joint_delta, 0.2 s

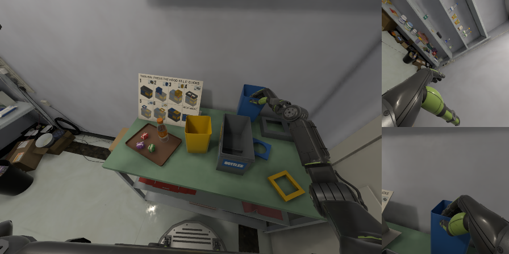R joints 38 34 -15 75 63 -32 8, 697 -288 235, 54 52 -66, 83 -20 52, 0, tips 16 40 123, 22 54 126, 3 50 123, -12 46 121, -27 48 109. L joints 43 69 7 131 20 -108 141, 416 499 572, 98 17 -3, 17 -96 23, 96, tips 15 12 123, 21 -106 124, 4 -106 125, -13 -107 122, -28 -104 102. Torso joints 454. Base. Head 3 47. Camera 103 5 643, 68 3 -73, 5 -100 0

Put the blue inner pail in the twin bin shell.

R491532519567476458561501t503535480i497474487m502493496r501497499l500499500 L499500502501500500500500 B500500500
